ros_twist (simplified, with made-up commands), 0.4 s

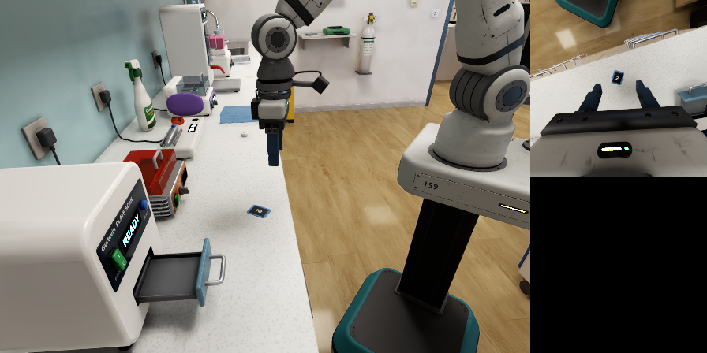R 409 -316 168, 0 0 -100, 87 49 0, 62. Camera 869 28 453, -66 -54 -52, -61 79 -4

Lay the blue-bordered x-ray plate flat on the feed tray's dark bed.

twist: {linear: {x: 0.012, y: -0.031, z: -0.131}, angular: {x: -0.01, y: 0.00, z: -0.65}}
gripper: {position: 0.057}
